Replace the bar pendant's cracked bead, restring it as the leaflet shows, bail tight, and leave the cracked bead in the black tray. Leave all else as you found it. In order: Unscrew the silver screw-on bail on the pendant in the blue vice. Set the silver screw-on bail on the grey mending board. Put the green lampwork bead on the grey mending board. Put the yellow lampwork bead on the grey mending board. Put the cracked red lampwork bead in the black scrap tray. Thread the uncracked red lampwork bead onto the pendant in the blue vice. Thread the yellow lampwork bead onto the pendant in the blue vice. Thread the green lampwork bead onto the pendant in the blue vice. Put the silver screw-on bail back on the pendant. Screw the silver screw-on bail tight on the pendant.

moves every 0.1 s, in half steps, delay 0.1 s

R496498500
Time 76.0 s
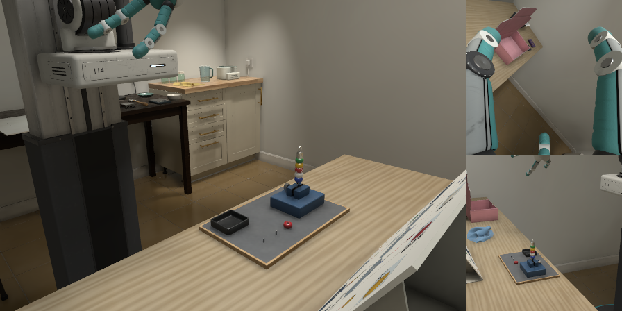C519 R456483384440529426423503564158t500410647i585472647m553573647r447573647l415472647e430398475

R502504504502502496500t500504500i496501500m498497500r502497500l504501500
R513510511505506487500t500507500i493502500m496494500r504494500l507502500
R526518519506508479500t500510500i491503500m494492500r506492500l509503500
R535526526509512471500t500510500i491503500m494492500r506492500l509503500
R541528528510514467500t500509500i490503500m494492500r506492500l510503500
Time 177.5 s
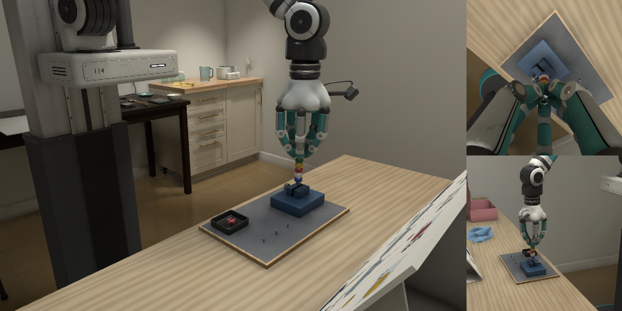C519 R535555421500600500417500445008t500489647i510496647m507509647r492511647l488496647e466427459

R494502501500608500500
R496502500500600500500
R496502500500564500500
R496502500500524500500
hold
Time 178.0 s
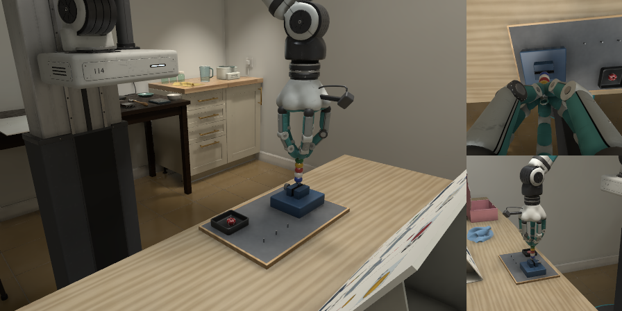C519 R535555421500600500404500527008t500489647i510496647m507510647r492511647l488496647e466427459

Rr505492495l513504492
Rt500507496i494503497m493491494r503494497l510503495
Rt500502499i498501499m497497498r501498499l503501498
R496502500500498500500t500499500i501500500m500501500r500501500l500499500
R496502502500496500500r500501500l499500500
R496502502500488500500t500499500m500501500r500501500l499500500
R496500500500452500500i501500500m500500499r499501500l499500500
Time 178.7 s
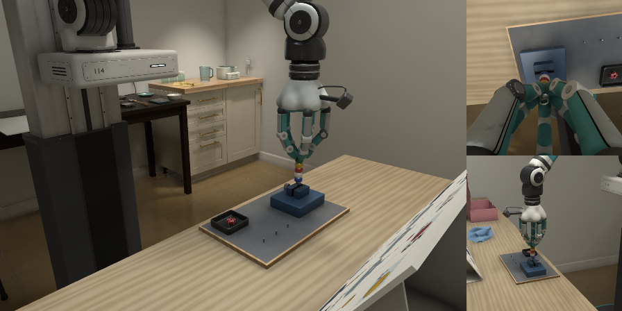C519 R535556421500600500404500527012t500487647i512496648m508511648r492512648l487496647e466427459

R496498500500414500500t500497499i502499499m502502499r498502499l497499499
R496498500500398500500t500493499i506497499m504505499r496504499l495498499
R498498500500396500500t500493499i506498499m503504500r497503500
R498498500500394500500t500497500i504499500r499501500l498499500
R498498500502394500500i501500500
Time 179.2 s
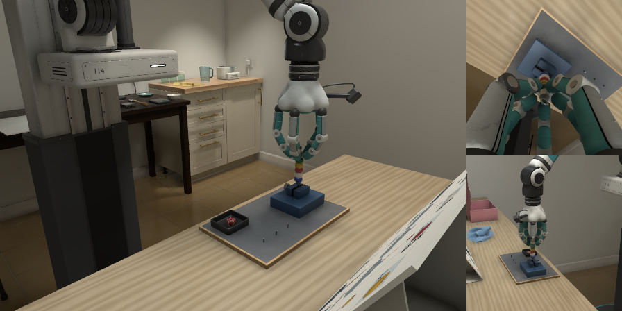C519 R535556421500600500415500448022t500480647i517494646m511515647r489515647l482494646e466427459

R498496498502394500500
R498496498500394500500t500501500
R496498500500394500500
R496498500500396500500
R498498500500396500500
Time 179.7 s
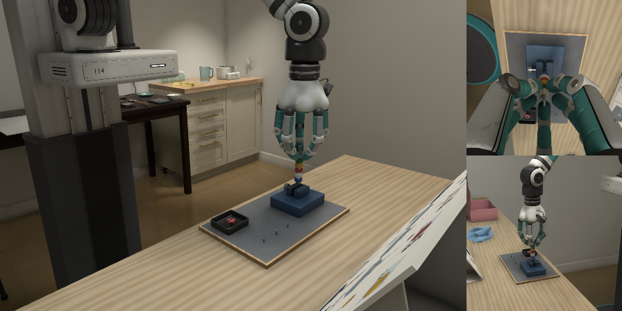C519 R535556422500600500498500400021t500481647i518494646m511515647r489515647l482494646e466427459

R498498500500394500500
R498498500502394500500
R496498498502394500500
R496498498500394500500
R496498500500396500500
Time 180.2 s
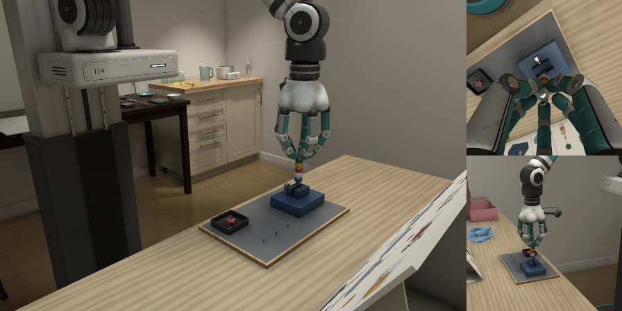C519 R535556421500600500582500443021t500482647i518494646m511515647r489515647l482494646e466427459

R498498500500396500500
R498498500500394500500
R498498500500394500500
R498498500500394500500
R498498500500394500500
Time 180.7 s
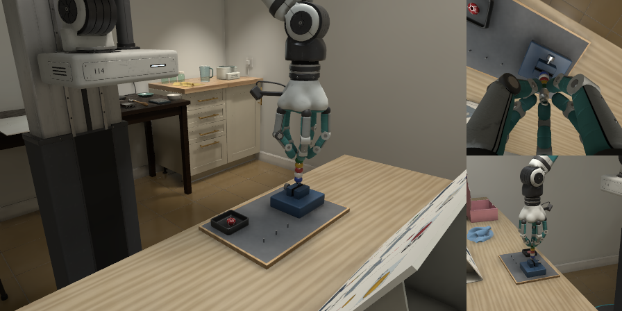C519 R535556421499600500593501538021t500482647i518494646m511515647r489515647l482494646e466427459

R496498500500396500500
R496498498500396500500
R498498498502394500500
R498498500502394500500
R496498500500394498500
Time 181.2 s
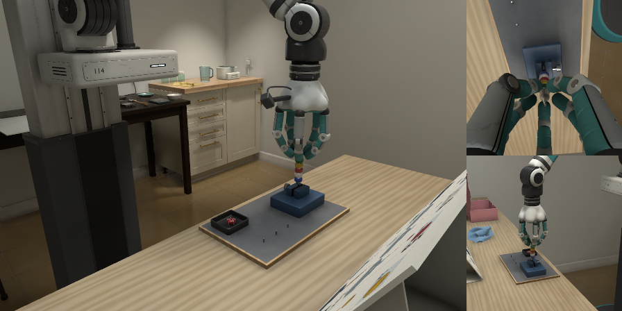C519 R535556421499600500519500598021t500482647i518494646m511515647r489515647l482494646e466427459

R496498500500394498500
R498498500500396500500
R498498498500396500500
R498498498500422500500
R496496500500464500500
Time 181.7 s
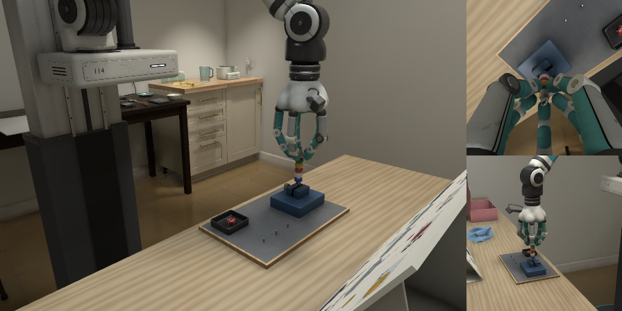C519 R535556421500600500430500572021t500482647i518494646m511515647r489515647l482494646e466427459

hold
hold
Rm499499500
Rt500504500i497501500m497496500r502497500l503501500
R498500498500502498500t500505500i496501500m497495500r503496500l504502500
Rt500505500i496501500m497495500r503496500l505502500
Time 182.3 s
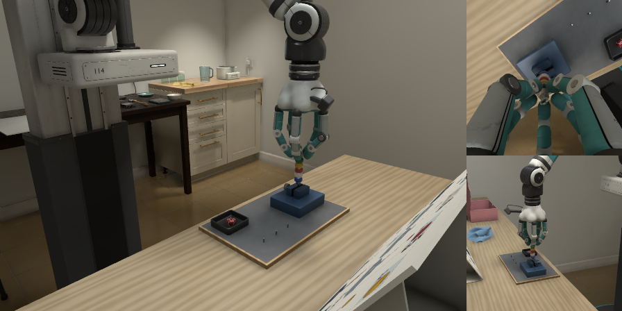C519 R535556421500600500425500566018t500483647i517495647m510513647r490514647l483495647e466427459

R498498500500502500500t500505500i495502500m496495500r503495500l505502500
R498496500t500505500i495502500m496495499r503495500l505501500
R498498500500508500500t500500499i495502500m499499499r501499500l506502500
R496498500500546500500t500503498i497501498m496495497r503496497l504501498
R496500500500584500500t500507496i493502495m493491494r506492494l508502494
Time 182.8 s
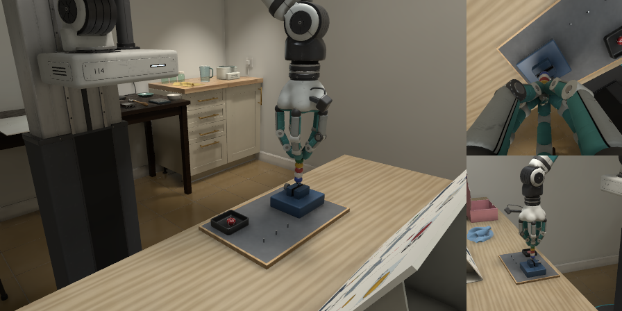C519 R535556421500600500430500572011t500487647i512496648m508511648r492511648l488496648e466427459

R496498500500602500500t500510495i489504492m490488491r508488492l512504491
R498498498500606500500i488505492m490488491r507488492l513504491
R498496498500606500500i489505493
R498496500500606498500t500509495m491489492l513503493
R498496500500606498500
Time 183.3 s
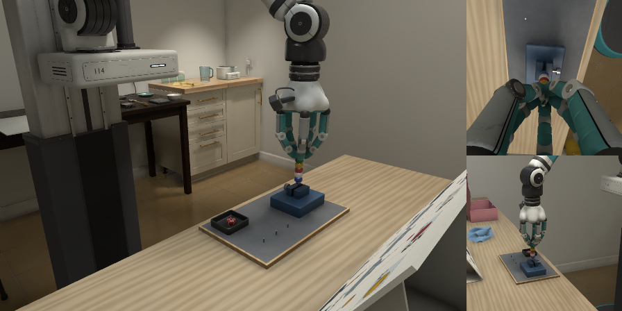C519 R535556421500600500518500598008t500488647i511496646m507509647r494510647l488497646e466427459

R498496498500606500500
R498496498500606500500
R498496500500606500500
R498496500500606500500
R496496498500606500500
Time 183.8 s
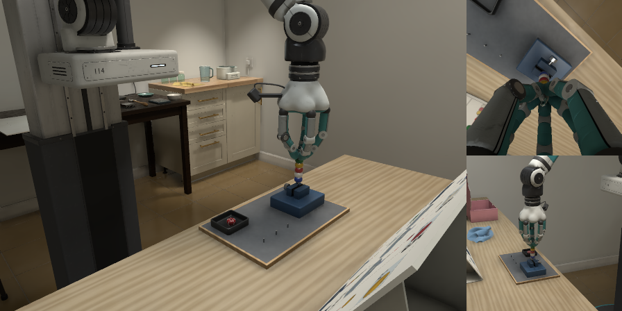C519 R535556421500600500592500538008t500488647i511496646m507509647r494510647l488497647e466427459

R496496498500606500500
R496496500500606500500
R496496500500604500500i490506494r505488493l513502492
R496496500500604500500
R496496500500606500500
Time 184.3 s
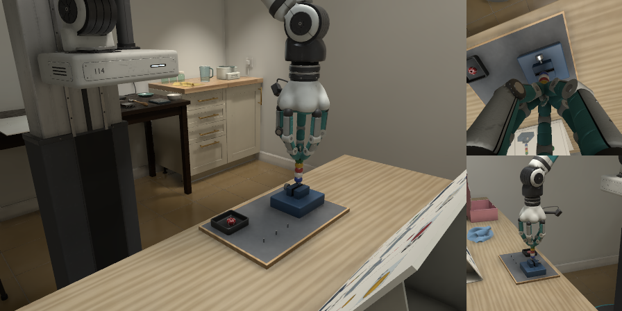C519 R535556421500600500583500444008t500488647i511496646m507509647r493510647l488497647e466427459

R496496500500606500500
R496496500500606498500
R496496500500606498500
R498496500500606500500
R498496500500606500500
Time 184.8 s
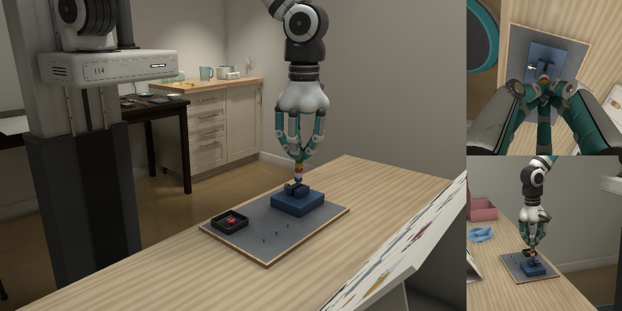C519 R535556421500600500498500400008t500488647i512496646m507509647r493509647l489496646e466427459

R498496500500606500500m490490492
R498496500500606500500
R496496500500606500500
R496496500500606498500
R498496500500606498500
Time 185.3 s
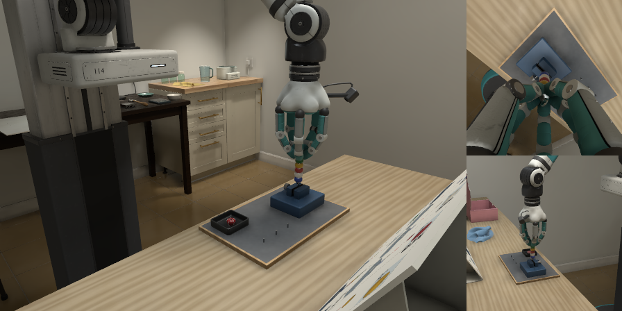C519 R535556421500600500415500447008t500488647i511496646m507509647r493509647l489496647e466427459

R498496500500606500500
R498496500500606500500
R498496500500578500500
R498496500500534500500
R498496500500508500500
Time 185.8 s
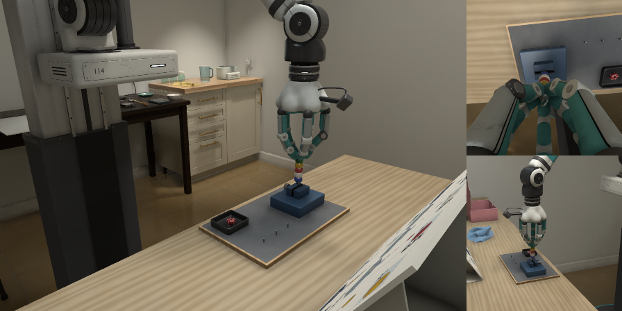C519 R535556421500600500404500528008t500488647i511496646m507509647r493509647l489496647e466427459

hold
Ri490504494l512503493
Rt500504498i495502497m496495497r503495497l506501497
Rt500499500i500501500m501500500r500500501l500499500
R498496500500496500500i501500500r500501500l499500500
R496498500500492500500t500499500m500501500r499500500
R496498500500466500500i501500499r499500499l499500499
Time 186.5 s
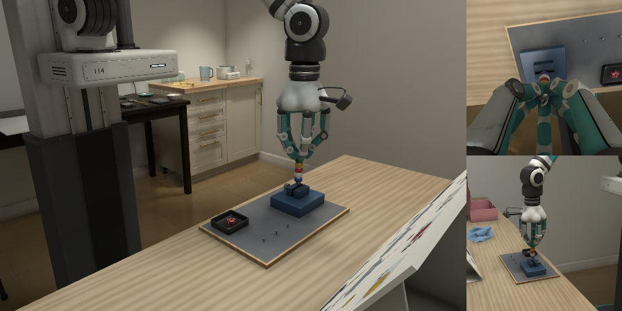C519 R535556421500600500404500528011t500487647i513496647m508511648r492511648l487496647e466427459

R496498498500428500500t500498499i501500499m500501499r499501499
R498498498500404500500t500495499i505498499m503504498r497504499l495498499
R498498500500396498500i505498500m504505498l495498500
R496498500500394500500i503499501m503504500
R496498500500394500500m501502500l499500501
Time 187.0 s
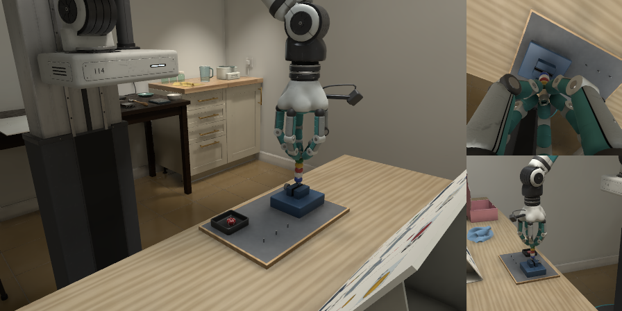C519 R535556421500600500407500463018t500482646i517495646m510514646r490513646l484495646e466427459

R498498500502394500500
R498498498502396500500m500499500
R498498498500396500500
R496498500500394500500
R496498500500394500500
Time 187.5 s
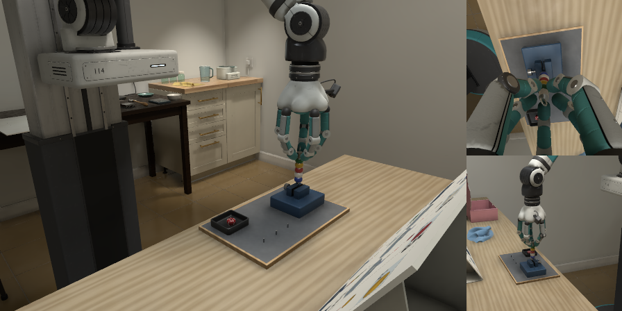C519 R535556421500600500479500402022t500481646i518495647m511515647r489515647l483494647e466428459

R496498500500394500500
R498498500500394500500
R498498500500396500500
R498498498502396500500
R498496498502394500500
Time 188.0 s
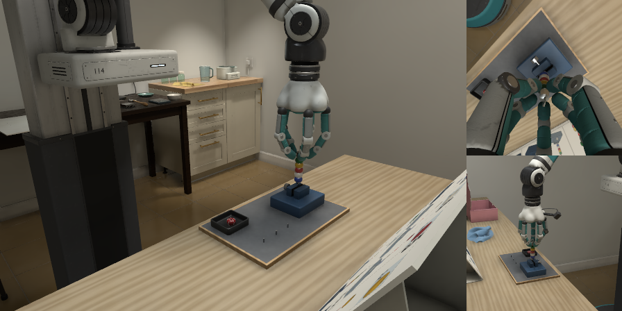C519 R535556421500600500571500429022t500481646i518495647m511515647r489515647l483494647e466427459

R496498500500394500500
R496498500500394500500
R498498500500394500500
R498498500500396498500
R496498500500396500500
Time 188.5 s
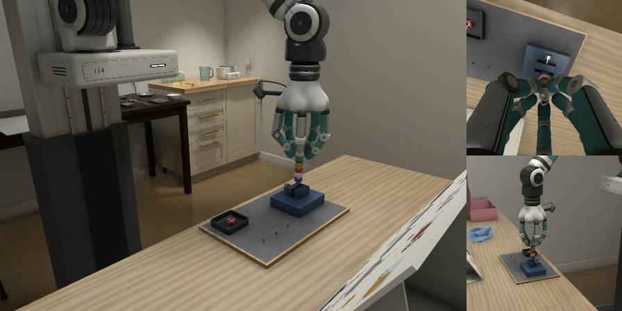C519 R535556421500600500598500521022t500481646i518495647m511515647r489515647l483494647e466427459

R496496498500394500500
R498498500500394500500
R498498500500394500500
R498498500500394500500
R498498500500396500500
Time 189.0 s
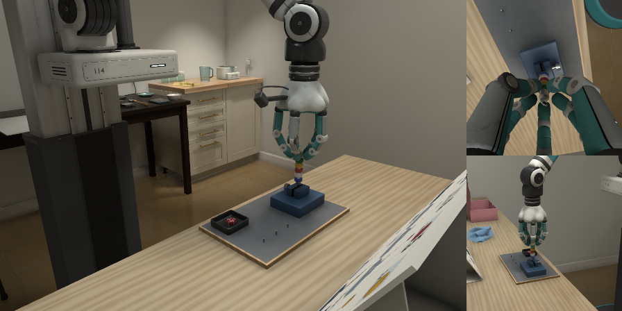C519 R535556421500600500536500593022t500481646i518495647m511515647r489515647l483494647e466427459

R496498500500396500500
R496498498500394500500
R498498498500394498500
R498498500502408498500
R496496500500448500500
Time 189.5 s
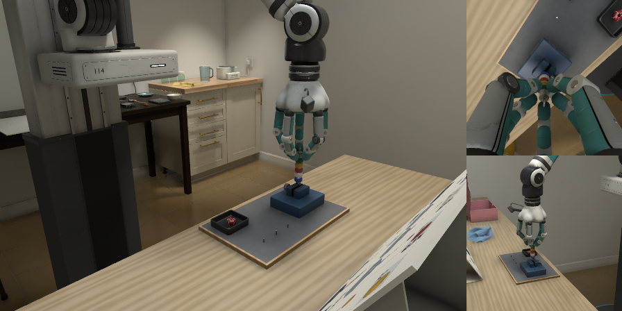C519 R535556421500600500442500582022t500481646i518495647m511515647r489515647l483494647e466427459

R498496498500484500500
R498498500
R498500500500500500500
R496498500t500502501i497501500m498498500r502498500l503501500
Rt500504501i495501500m497496500r503496500l505502500
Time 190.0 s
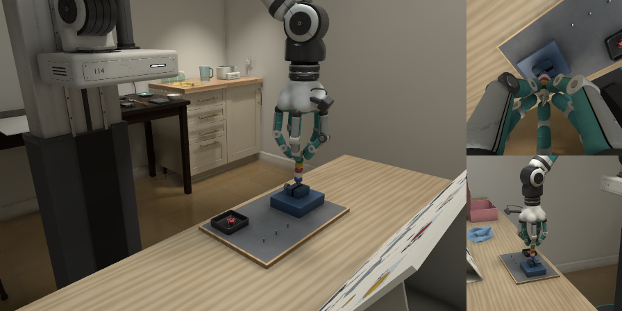C519 R535556421500600500425500566022t500481646i518495647m511515647r489515647l483494647e466427459

R498498500500502500500t500505500i495501500m497496500r503496500l505502500
Rt500506500i494502500m497496500r503496500l506502500
R498498500500502500500t500506500i494502500m497496500r503496500l506502500
Rt500505499i499500499m499499499r504495499l502500499
R496498500500514500500t500503498i495501497m497496498r503497498l505501497
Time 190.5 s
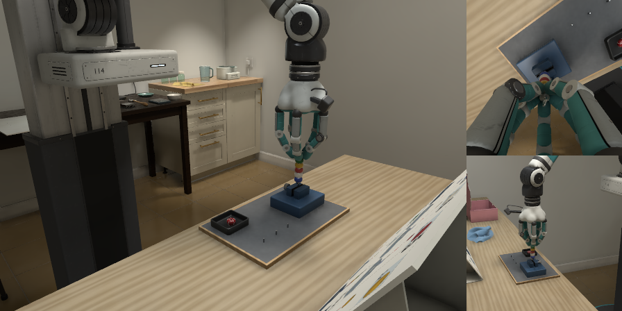C519 R535556421500600500425500567011t500487648i513496648m508511648r492511647l488496648e466427459

R496500500500554500500t500506496i490503494m494492495r505493495l510503494
R496498498500590500500t500507496i488504494m493491494r505492494l511503494
R496498498500604498500t500507496i489505494r505492494l511503494
R496498500500606498500t500508495i488505493m493490493r507491493l513504493
R498496500500606500500t500509495i487506492m492490493r508490493l514504492
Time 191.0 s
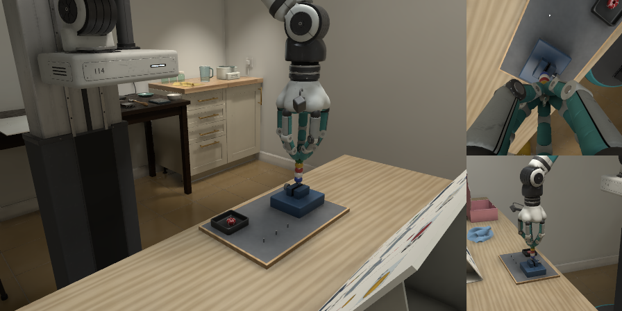C519 R535556421500600500473500596009t500488647i511496647m507510647r493510647l489496647e466427459

R498496500500606500500
R498496500500606500500r507490493
R498496500500606500500
R498496500500606500500
R498496500500604500500
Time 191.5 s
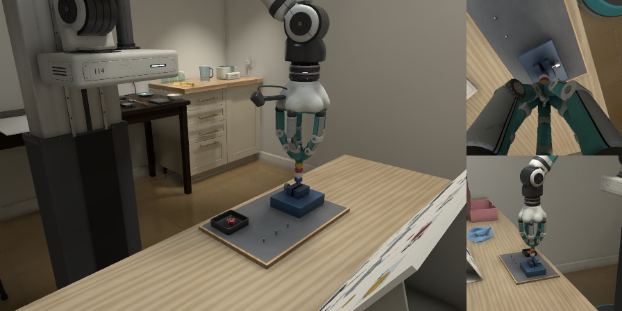C519 R535556421500600500566500575008t500488647i511496647m507510647r493510647l489496647e466427459

R498496500500604500500
R498496500500606500500
R498496500500606498500
R498496500500606498500
R498496500500606500500
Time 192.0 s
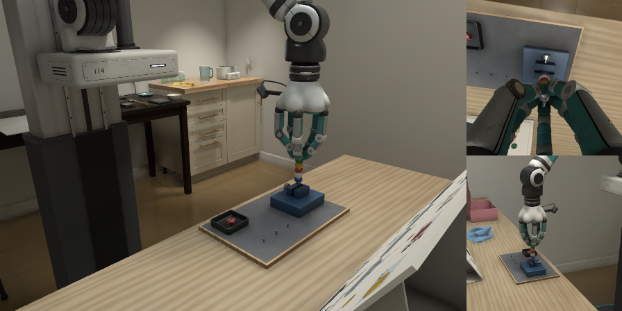C519 R535556421500600500599500486008t500488647i511496647m507510647r493510647l489496647e466427459

R498496500500606500500
R498496500500606500500
R498496500500606500500
R498496498500606500500
R498496498500606498500
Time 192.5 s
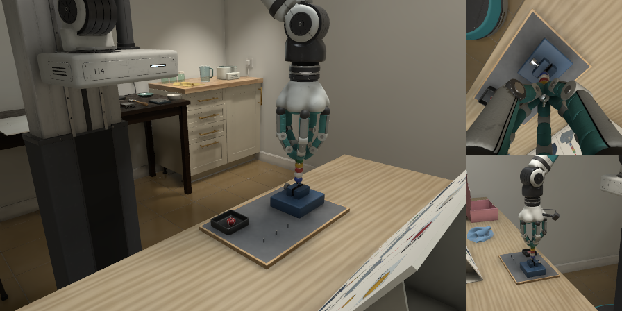C519 R535556421500600500542500409008t500488647i511496647m507510647r493510647l489496647e467428459

R498496500500606498500i488507492r507489493l513506492
R498496500500606500500
R498498498500606500500
R498498498500606500500
R496496498500606500500
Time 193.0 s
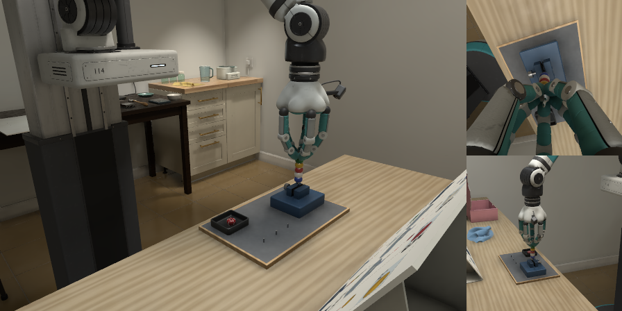C519 R535556422500600500447500415008t500489647i511497647m507510647r492510647l489497647e467428459

R496496498500606500500
R496496500500606500500
R496496500500606500500
R496498500500602500500
R496498500500570500500
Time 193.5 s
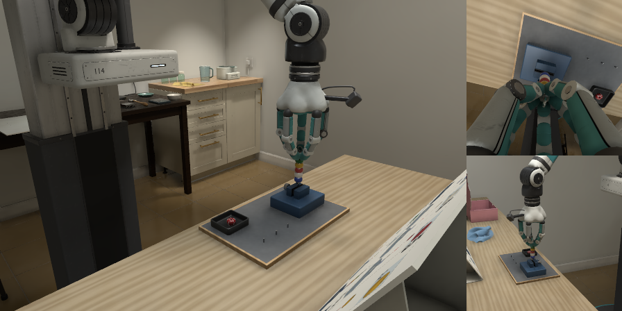C519 R535556421500600500400500498008t500489647i511497647m507510647r492510647l489497647e466428459

R496496500498528500500
hold
R496496500500500500500
Rt500507496i490505494m494491494r507491494l511505493
Rt500503498i496502497m497496497r503496497l505502497
